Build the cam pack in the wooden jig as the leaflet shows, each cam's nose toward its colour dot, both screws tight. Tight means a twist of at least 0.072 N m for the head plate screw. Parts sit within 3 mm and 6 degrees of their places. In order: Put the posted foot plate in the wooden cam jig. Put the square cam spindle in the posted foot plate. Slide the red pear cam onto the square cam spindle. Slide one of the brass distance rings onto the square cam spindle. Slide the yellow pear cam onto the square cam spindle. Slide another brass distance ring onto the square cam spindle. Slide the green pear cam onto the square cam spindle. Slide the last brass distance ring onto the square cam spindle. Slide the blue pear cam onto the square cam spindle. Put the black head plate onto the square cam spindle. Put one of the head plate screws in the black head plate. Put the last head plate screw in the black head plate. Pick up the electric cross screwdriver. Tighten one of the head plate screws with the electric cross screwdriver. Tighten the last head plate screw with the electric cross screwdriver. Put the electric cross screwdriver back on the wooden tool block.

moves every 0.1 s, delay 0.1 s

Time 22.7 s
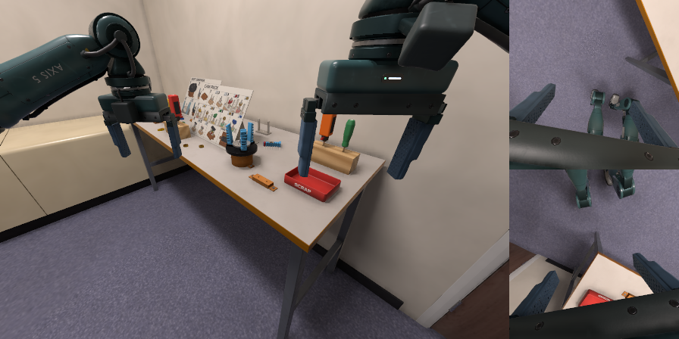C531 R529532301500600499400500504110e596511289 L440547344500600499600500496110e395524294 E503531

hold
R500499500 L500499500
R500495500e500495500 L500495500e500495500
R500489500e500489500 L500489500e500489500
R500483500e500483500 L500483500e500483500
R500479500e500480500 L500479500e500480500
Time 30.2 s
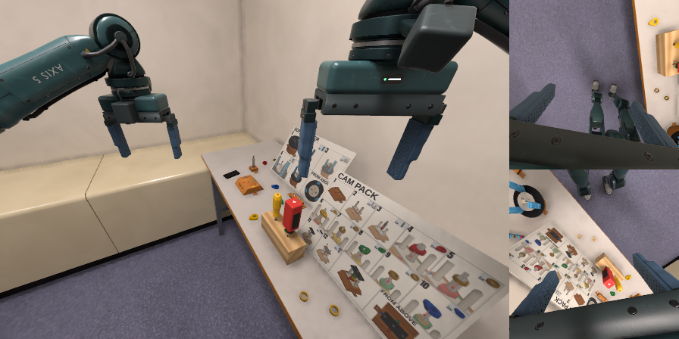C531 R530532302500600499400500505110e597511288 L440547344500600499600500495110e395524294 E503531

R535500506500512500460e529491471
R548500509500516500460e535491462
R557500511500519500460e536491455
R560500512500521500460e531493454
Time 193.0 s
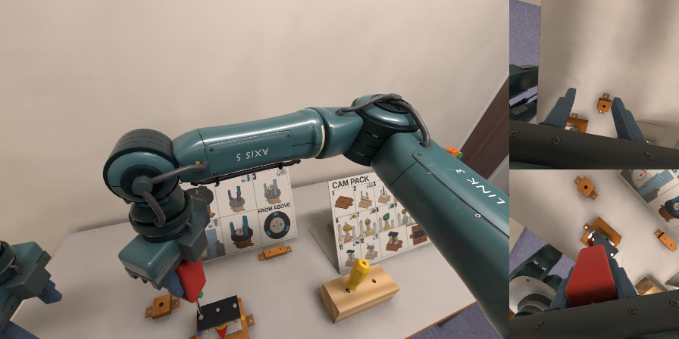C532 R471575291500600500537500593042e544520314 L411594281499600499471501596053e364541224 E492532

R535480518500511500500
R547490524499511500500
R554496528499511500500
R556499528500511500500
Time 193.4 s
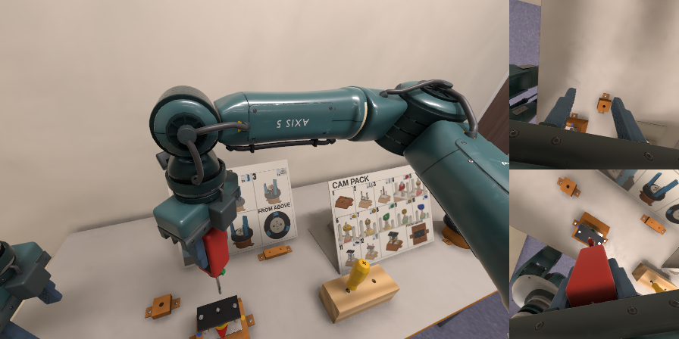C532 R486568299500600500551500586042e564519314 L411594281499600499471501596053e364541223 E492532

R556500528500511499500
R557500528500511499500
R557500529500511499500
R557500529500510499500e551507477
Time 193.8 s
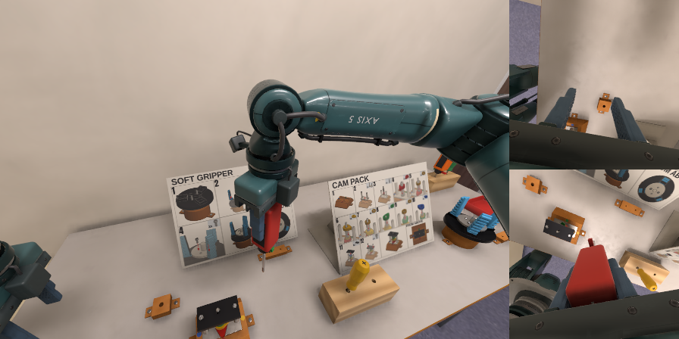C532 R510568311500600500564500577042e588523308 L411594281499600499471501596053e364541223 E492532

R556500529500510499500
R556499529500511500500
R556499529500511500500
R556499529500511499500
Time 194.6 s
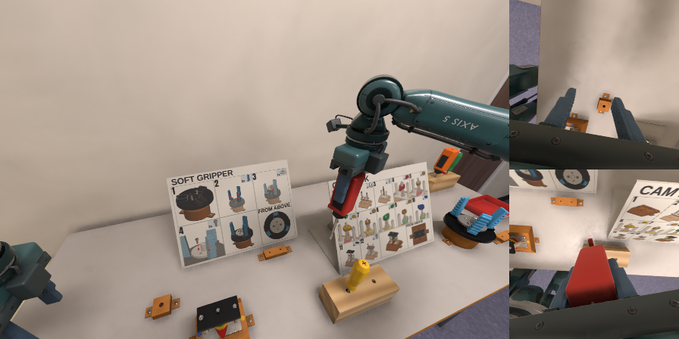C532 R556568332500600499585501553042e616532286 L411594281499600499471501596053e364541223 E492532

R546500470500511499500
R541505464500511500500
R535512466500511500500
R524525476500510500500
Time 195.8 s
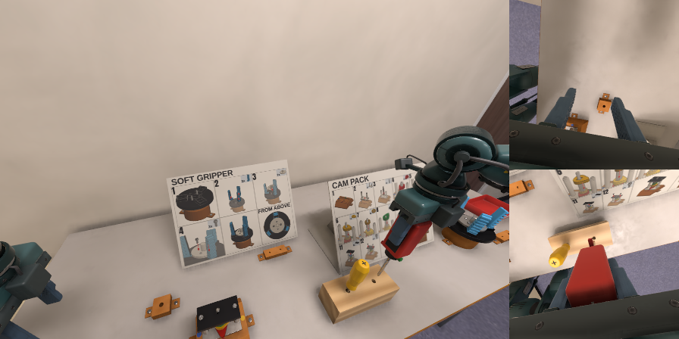C532 R580585315500600499596501527042e630541260 L411594281499600499471501596053e364541223 E492532

R499503500
R499508500
R499514500499500499500
R500516500
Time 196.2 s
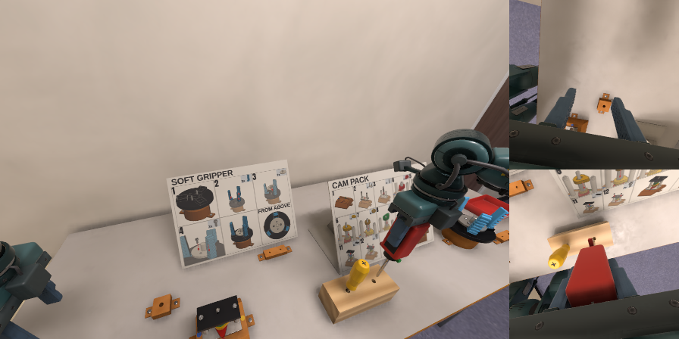C532 R579588316500600499596500527042e630541260 L411594281499600499471501596053e364541224 E492532

R500516500
R500514500
R500516500
R500519499
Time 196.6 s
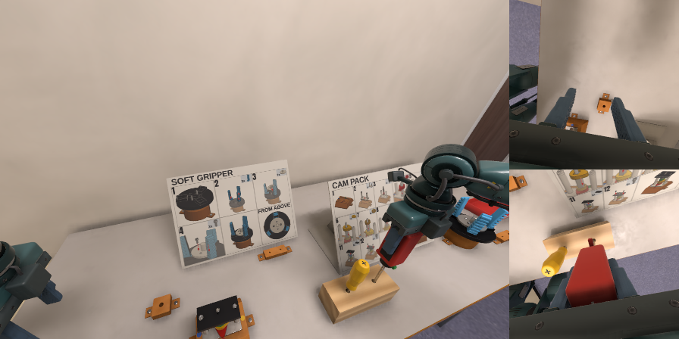C532 R579595316500600499596500527042e630542260 L411594281499600499471501596053e364541224 E492532

R500522499
R500523500
R500520500
R500515500
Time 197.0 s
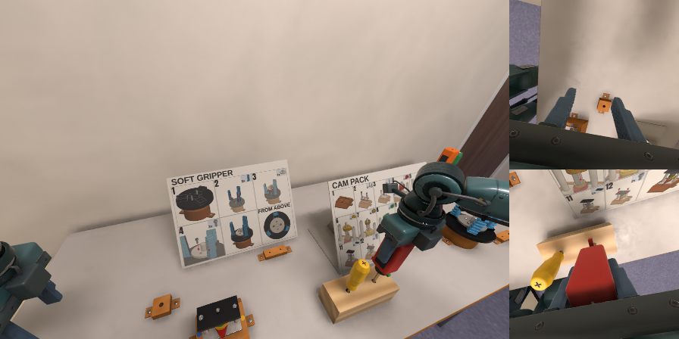C532 R579604316500600499596500527042e630543260 L411594281499600499471501596053e364541224 E492532

R500509499
R500505499
R500502500
hold
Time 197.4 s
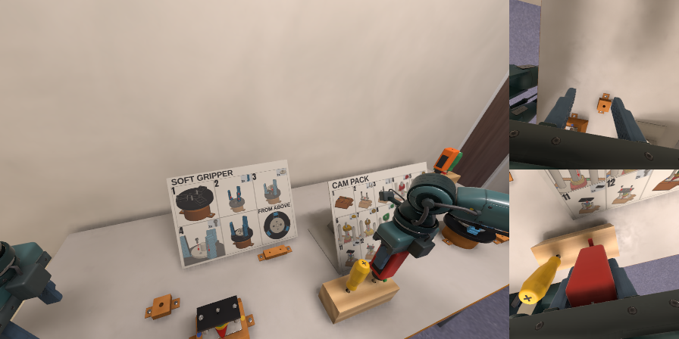C532 R579608316500600499596500526042e630543260 L411594281499600499471501596053e364541223 E492532

hold
hold
R500500499500500500520
hold
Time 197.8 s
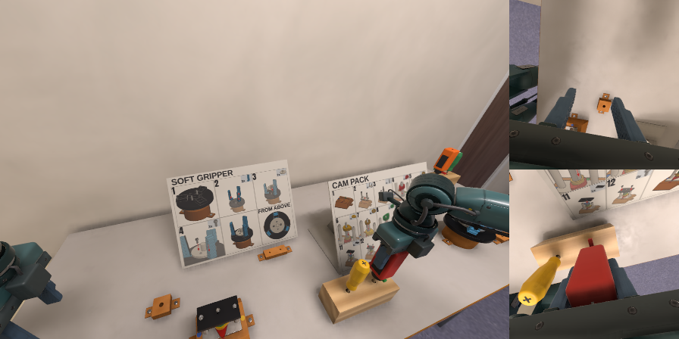C532 R579608316500600499596500527043e630543261 L411594281499600499471501596053e364541223 E492532

hold
hold
hold
hold
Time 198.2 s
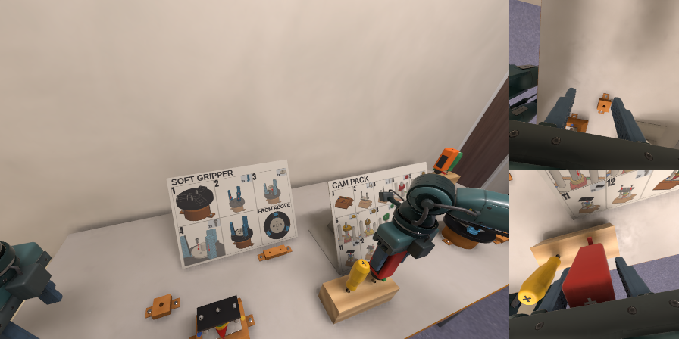C532 R579608316500600499596500526062e630543261 L411594281499600499471501596053e364541224 E492532

R500497500
R500492500
R500482500
R500471500
R498464499
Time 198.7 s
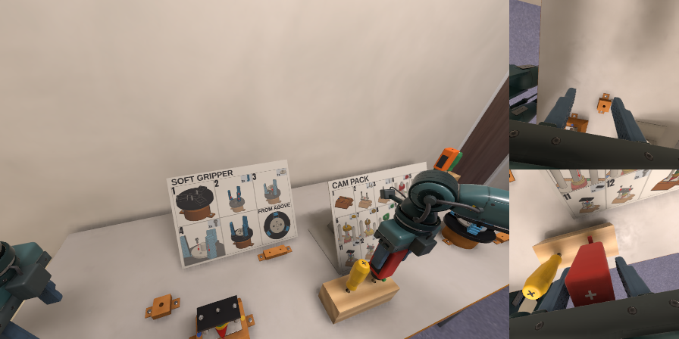C532 R579603316500600499596500527062e630543260 L411594281499600499471501596053e364541224 E492532

R496463496
R489467489
R481475479
R473483470
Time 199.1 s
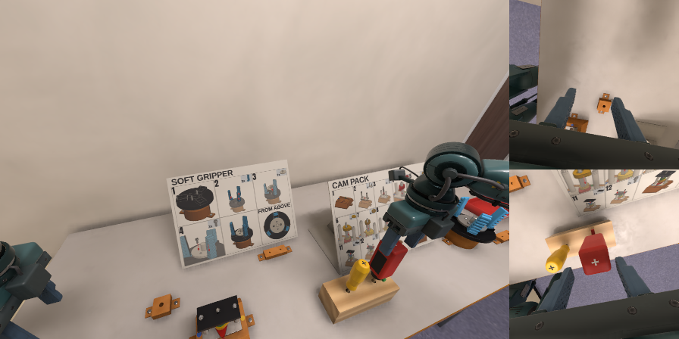C532 R576589312500600499596500527062e630541260 L411594281499600499471501596053e364541224 E492532

R468490465
R471495468
R479498477
R488499487e499495504 Le500501500
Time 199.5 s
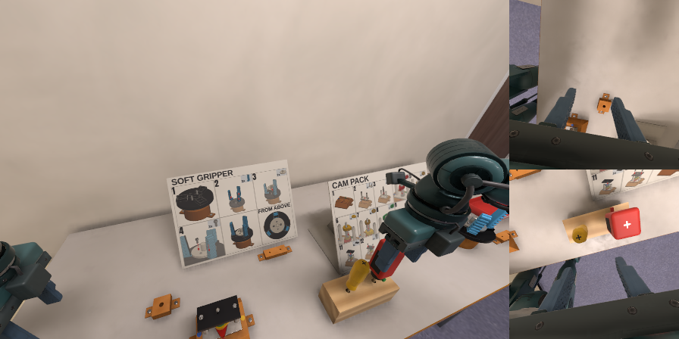C532 R565585299501600499596499527062e629541262 L411594281499600499471501596053e364541224 E492532

R494499494
hold
hold
hold
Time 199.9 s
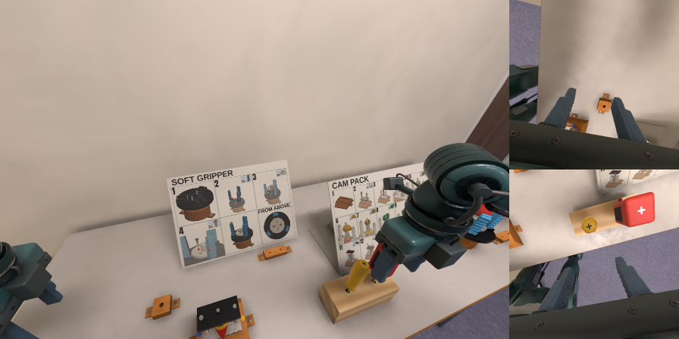C532 R563585297501600499596500527062e629540263 L411594281499600499471501596053e364542224 E492532

hold
hold
hold
hold
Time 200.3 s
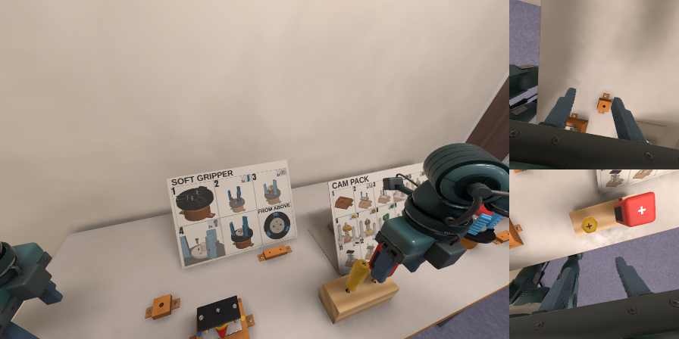C532 R563585297501600499596500527062e629540263 L411594281499600499471501596053e364542224 E492532

hold
hold
hold
hold
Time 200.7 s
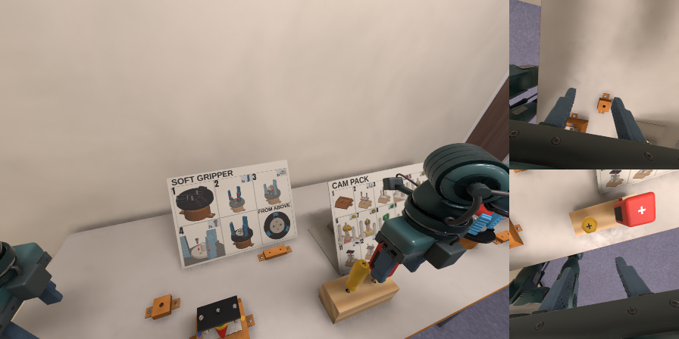C532 R563585297501600499596500527062e629540263 L411594281499600499471501596053e364542224 E492532

done
